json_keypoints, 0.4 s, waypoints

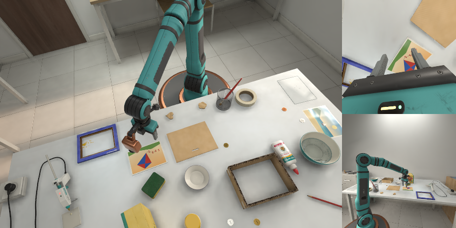R 549 -288 80, 0 0 -100, 50 87 0, 65. Base. Camera 998 -122 890, -56 -5 -82, 5 99 -10
{"arm": {"points": [548.8, -287.2, 200.4, 527.6, -324.6, 80.6, 570.0, -251.1, 80.2]}, "base": [0.0, 0.0, 0.000]}

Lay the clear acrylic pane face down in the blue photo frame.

{"arm": {"points": [557.3, -163.2, 207.1, 547.7, -207.1, 86.9, 567.6, -118.4, 87.3]}, "base": [-0.1, 0.1, 0.000]}
